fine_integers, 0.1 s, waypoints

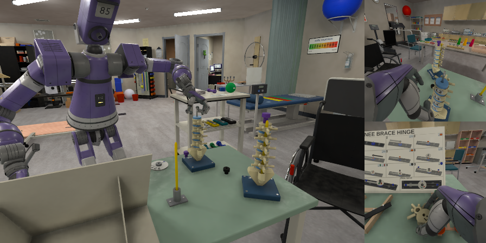R 374 -355 27, 32 48 -82, 83 -55 0, 30, tips 15 15 125, 15 78 126, 6 44 74, -10 40 66. L 472 304 232, 28 -50 -82, -87 -49 0, 27, tips 16 -17 107, 17 -76 107, 6 -44 74, -10 -40 66. Base. Camera 1121 -370 473, -72 64 -28, 67 74 -2
37373,-35459,2688,-24241,-13054,-7664,3041,1514,1540,12465,1542,7789,12559,619,4372,7394,-1023,4019,6634,47247,30407,23151,23629,-13931,7411,2750,1615,-1730,10651,1660,-7609,10722,640,-4352,7383,-1019,-4018,6631,0,0,0

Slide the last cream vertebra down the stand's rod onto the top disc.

37363,-35476,2671,-24259,-12955,-7679,2032,1514,2440,12465,1542,6939,12559,621,4357,7327,-1023,4021,6659,47313,30403,23239,23523,-14082,7345,2694,1570,-1751,10646,1662,-7536,10720,641,-4353,7394,-1020,-4017,6596,-11,9,3
